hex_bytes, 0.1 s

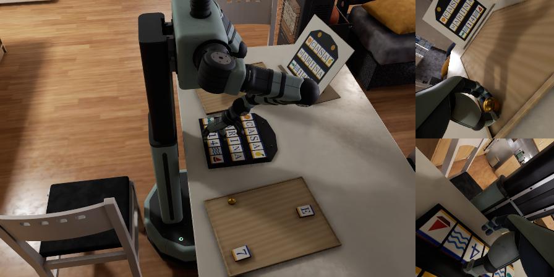R 34 1115 1040, 1 100 2, -100 1 4, 64, tips 13 1 105, 20 77 105, 5 77 105, -8 34 55. L -40 1149 1513, -1 100 1, -96 0 -28, 20, tips 13 -23 104, 20 -56 105, 5 -55 105, -8 -34 50. Base. Camera 1170, 0 73 69, 100 0 0

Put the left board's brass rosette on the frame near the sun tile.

8AE7B78018198069DB5E88008348008007D68008007D78008008008008107F77B9800800800EE5800800800800800800800800800800800800800800800
